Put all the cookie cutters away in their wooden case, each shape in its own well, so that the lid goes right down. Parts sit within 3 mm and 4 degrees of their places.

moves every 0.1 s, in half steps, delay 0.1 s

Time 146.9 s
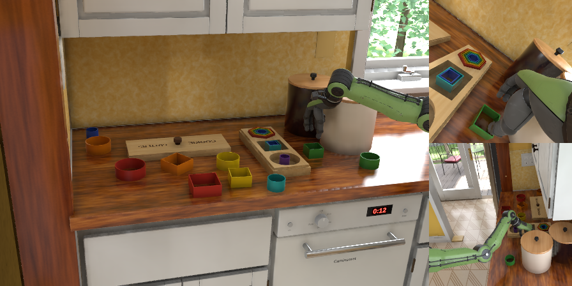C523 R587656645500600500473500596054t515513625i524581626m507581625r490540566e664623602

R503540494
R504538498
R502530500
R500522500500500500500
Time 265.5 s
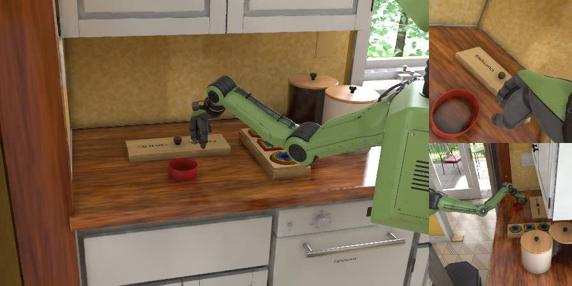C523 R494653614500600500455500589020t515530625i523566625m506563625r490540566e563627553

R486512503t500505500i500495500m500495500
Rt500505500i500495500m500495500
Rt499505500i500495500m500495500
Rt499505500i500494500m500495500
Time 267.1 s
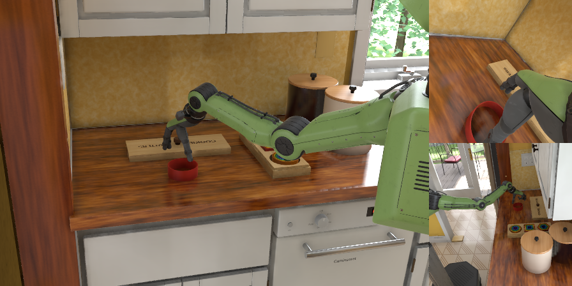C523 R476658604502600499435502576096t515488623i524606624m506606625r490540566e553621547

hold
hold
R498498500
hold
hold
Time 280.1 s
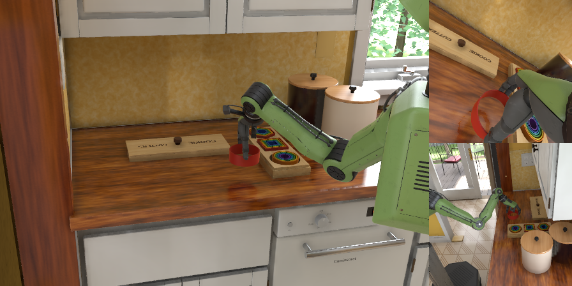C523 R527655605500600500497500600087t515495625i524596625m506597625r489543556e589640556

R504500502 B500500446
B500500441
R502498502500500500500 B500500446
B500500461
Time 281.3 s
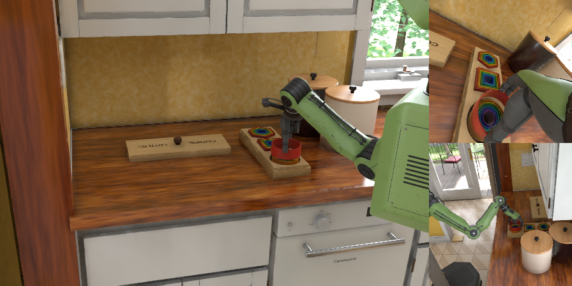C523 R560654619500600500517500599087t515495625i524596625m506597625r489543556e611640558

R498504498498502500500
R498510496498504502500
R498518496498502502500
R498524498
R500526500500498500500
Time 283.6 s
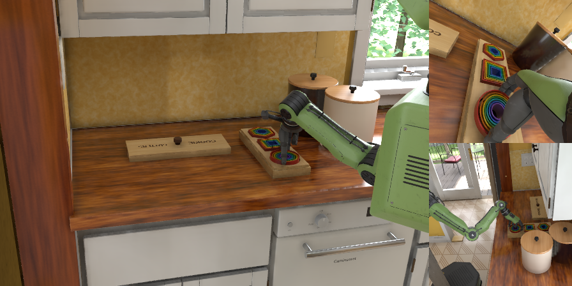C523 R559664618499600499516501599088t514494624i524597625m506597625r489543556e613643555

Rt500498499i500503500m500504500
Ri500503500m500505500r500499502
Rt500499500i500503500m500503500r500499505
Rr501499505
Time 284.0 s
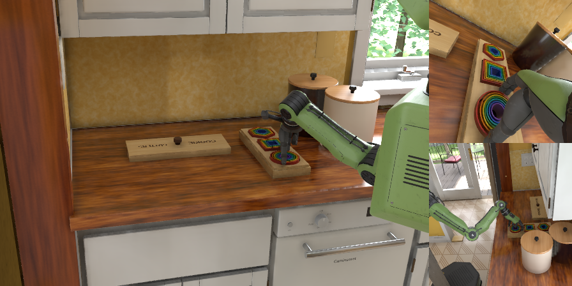C523 R559664618499600499516501599095t514492624i524601625m506602625r489542556e613643555

Rt501500500r501499506
Rr500499505
R502492498r500499504
R502482498500502500500
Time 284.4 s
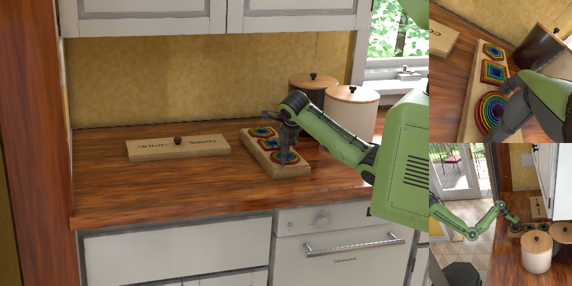C523 R559664618499600499516501599096t515491624i524603625m506603625r490541564e613643555

R500466500
R500454500500504500500
R494448497500500500500
R483452488500492500500
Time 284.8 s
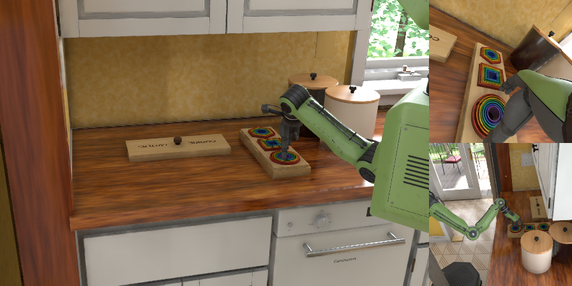C523 R559658618499600499518501598096t515491624i524603625m506603625r490540566e611641557

R468462477500480500500
R452476467500472500500
R444488460500466500500
R437496456500462500500
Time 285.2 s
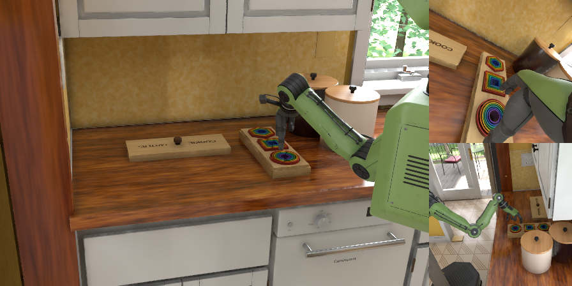C523 R553650614499600499507501600096t515491624i524603625m506603625r490540566e606640557

R435498454500462500500
R435500454500462500500
R435500452500464500500
R433500453500464500500
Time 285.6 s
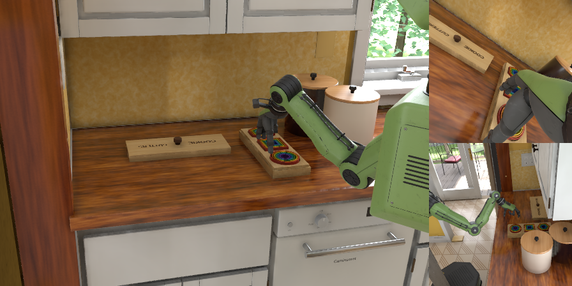C523 R541650605500600499480501598096t515491624i524603625m506603625r490540566e599643552

R431500451500464500500
R429500451500464500500
R426500449500462500500
R426500447500462500500
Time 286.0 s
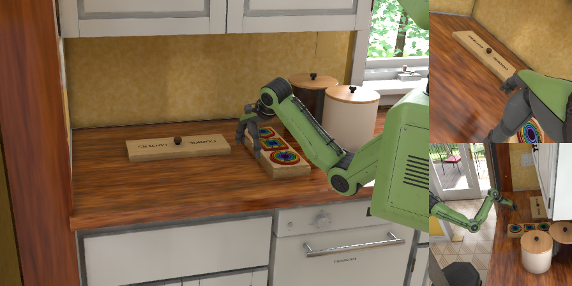C523 R527650596500600499456501590096t515491624i524603625m506603625r490540566e589645545

R424500443500464502500
R422498444500464502500
R418500442500464500500
R416500440500462500500
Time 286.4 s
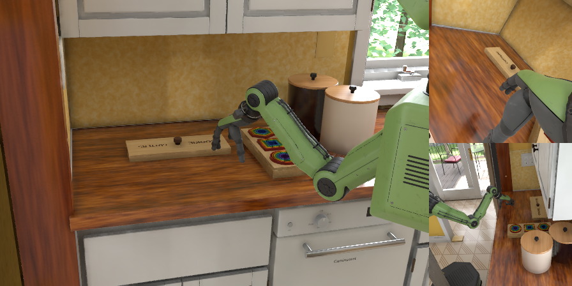C523 R512650585500600500434500575096t515491624i524603625m506603625r490540566e579645538

R413500438500464500500
R413500436500464502500
R411500435500466502500
R411498435500466502500
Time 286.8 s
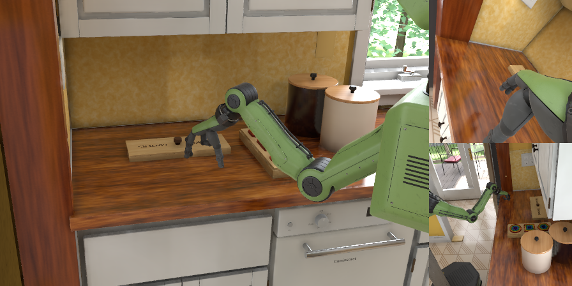C523 R494650573501600500417501555096t515491624i524603625m506603625r490540566e567641530

R411498435500468500500
R411500437500472500500
R420500442500476502500
R439500454500482502500
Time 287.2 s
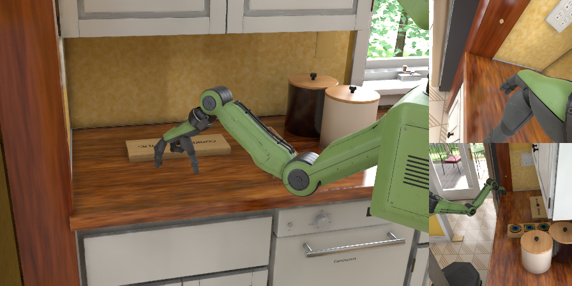C523 R476650560501600500406501535096t515491624i524603625m506603625r490540566e556633523

R463500470500490502500
R482498486500496500500
hold
hold
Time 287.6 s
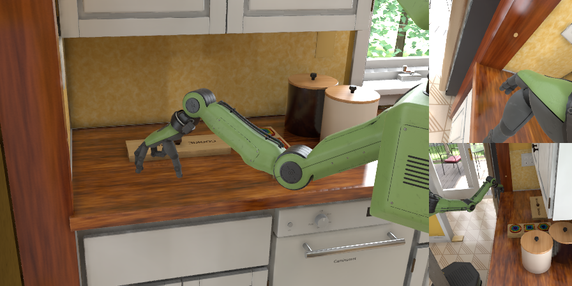C523 R467650554500600500403500526096t515491624i524603625m506603625r490540566e551628520

hold
B503500497
B512500490
B525500478
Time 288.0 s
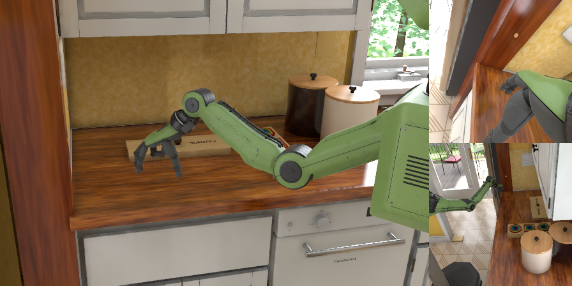C523 R467649554500600500403500526096t515491624i524603625m506603625r490540566e551628521

R497504506 B538499466
B549498456
R499504506 B558497448
B564497444
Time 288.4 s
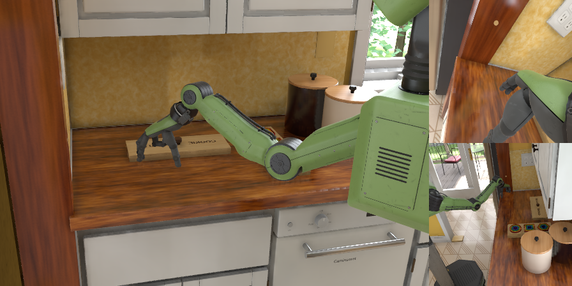C523 R465649574500600500406500535096t515491624i524603625m506603625r490540566e546628534

B566496442
B567496442
B564497444
R502500500 B559497450
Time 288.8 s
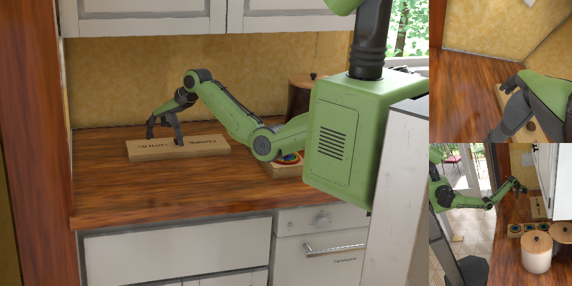C523 R467650613500600500413500550096t515491624i524603625m506603625r490540566e540628559

B550498456
B539498465
B527499477
R502496496 B514499488
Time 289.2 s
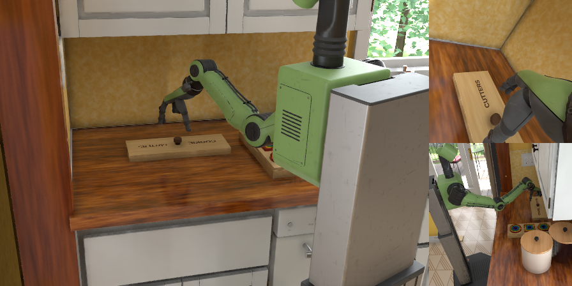C523 R471650643500600499420501560096t515491624i524603625m506603625r490540566e537628580

R499496494
hold
hold
hold
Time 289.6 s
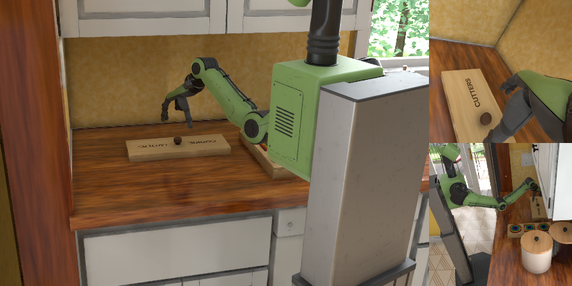C523 R472650647500600500421500562096t515491624i524603625m506603625r490540566e537628584

hold
hold
hold
R500502498t500502500i500498500m500498500 B500500500
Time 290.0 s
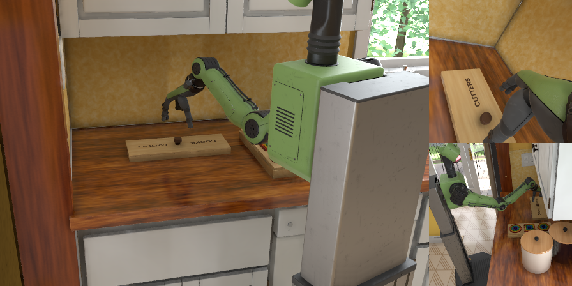C523 R473650648500600500422500562096t515491624i524603625m506603625r490540566e537628584

R500506500t500513500i500489500m500489500
R500510502t500515500i500487500m500487500
R500508500t500513500i500489500m500488500
R500508500t500514500i500488500m500488500
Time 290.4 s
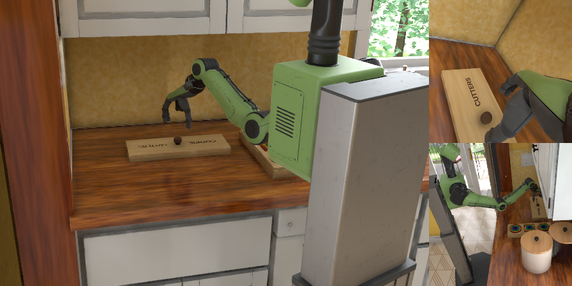C523 R473651648500600500422500562076t515502624i524592625m506594625r490540566e537629584

R500508498t500513500i500488500m500488500
R500508500t500506500i500489500m500489500
R500508500t500503500i500495500m500495500
R500508500t500499500i500499500m501500500
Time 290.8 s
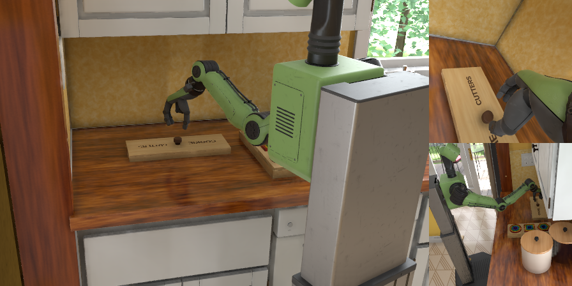C523 R473652648500600500422500562047t515516624i524578625m506579625r490540566e537629583

R500508498t500505500i500498500m500499500r500500499
R500508500t500502500i500499500m500498500r500500501
R500508500t500503500i500498500r500500501
R500508500t500499500i500501500
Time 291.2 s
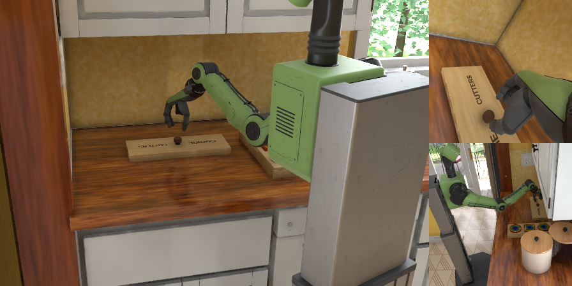C523 R473654648500600500422500562042t515519624i524575625m506576625r490540565e538630583

R500510498i500501500
R500526498
R500542500
R500544500
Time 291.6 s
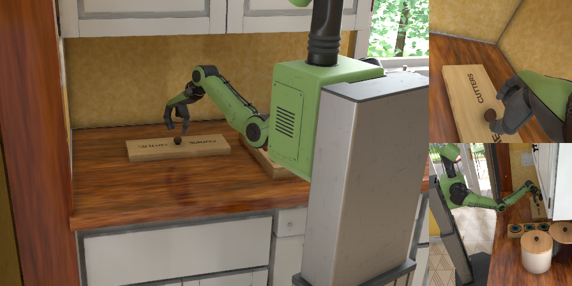C523 R473657647500600500422500562042t515518624i524576625m506575625r490540566e538631582

R500536500
R500526500
R500516500
R500508500
